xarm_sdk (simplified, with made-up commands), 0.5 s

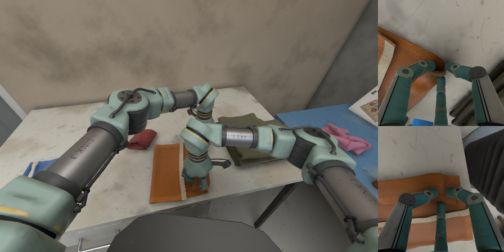R 410 6 804, 0 -5 -100, -86 52 -2, 20, tips 0 -15 147, 16 9 147, -18 11 147. L 607 1 803, 0 0 -100, 96 -28 0, 24, tips 0 18 147, 17 -10 147, -18 -10 147. Base. Head 6 42. Camera 110 8 1345, 74 8 -67, 10 -99 0
right.set_servo_cartesian([410.4, 5.7, 803.7, -178.6, -2.7, -121.3])
right.set_gripper_position(122)
right.move_thumb(0.0, -15.1, 147.1)
right.move_index(15.8, 9.3, 147.2)
right.move_middle(-18.1, 10.7, 146.6)
left.set_servo_cartesian([606.6, 1.2, 803.2, 180.0, -0.2, 73.8])
left.set_gripper_position(141)
left.move_thumb(0.0, 18.2, 146.7)
left.move_index(17.4, -10.3, 146.7)
left.move_middle(-18.2, -10.4, 146.7)
base.move(0.0, 0.0, 0.0)
head.move(6.0, 42.0)

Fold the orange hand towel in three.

right.set_servo_cartesian([410.4, 5.5, 802.4, -178.6, -2.7, -121.3])
right.set_gripper_position(11)
right.move_thumb(0.0, -5.1, 146.7)
right.move_index(7.0, 3.8, 146.8)
right.move_middle(-10.0, 5.9, 146.9)
left.set_servo_cartesian([605.8, 2.7, 804.5, 180.0, -0.2, 73.8])
left.set_gripper_position(30)
left.move_thumb(0.0, 8.3, 147.0)
left.move_index(8.9, -4.7, 146.8)
left.move_middle(-10.0, -5.8, 146.8)
